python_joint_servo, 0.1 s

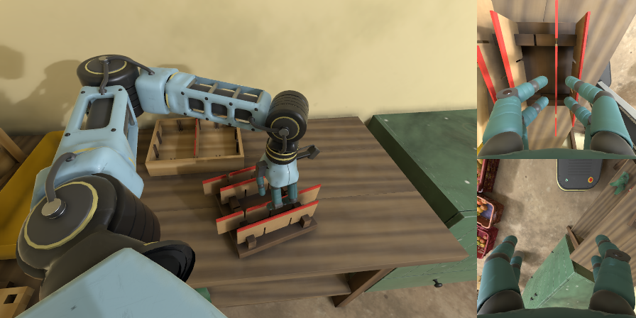R joints 142 52 -117 106 -57 97 139, 416 -225 1122, 0 0 -100, 0 100 0, 112, tips 19 -66 131, 19 66 131, -19 66 131, -19 -66 131. L joints 102 71 -104 128 -89 86 -53, 376 248 924, 0 0 -100, -34 -94 0, 25, tips 19 20 131, 19 -21 131, -19 -21 131, -19 20 131. Torso joints 662. Head 49 45. Camera 106 62 1364, 46 53 -71, 75 -66 0
right.servo_j([2.476, 0.899, -2.047, 1.848, -0.992, 1.692, 2.421])
right.gripper.move(0.112)
right.move_thumb(0.019, -0.066, 0.131)
right.move_index(0.019, 0.066, 0.131)
right.move_middle(-0.019, 0.066, 0.131)
right.move_ring(-0.019, -0.066, 0.131)
left.servo_j([1.777, 1.241, -1.807, 2.241, -1.545, 1.497, -0.925])
left.gripper.move(0.025)
left.move_thumb(0.019, 0.020, 0.131)
left.move_index(0.019, -0.021, 0.131)
left.move_middle(-0.019, -0.021, 0.131)
left.move_ring(-0.019, 0.020, 0.131)
torso.move(0.662)
head.move(0.855, 0.785)

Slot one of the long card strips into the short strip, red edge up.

left.servo_j([1.749, 1.236, -1.824, 2.235, -1.579, 1.468, -0.925])
left.gripper.move(0.017)
left.move_thumb(0.019, 0.016, 0.131)
left.move_index(0.019, -0.017, 0.131)
left.move_middle(-0.019, -0.016, 0.131)
left.move_ring(-0.019, 0.015, 0.131)
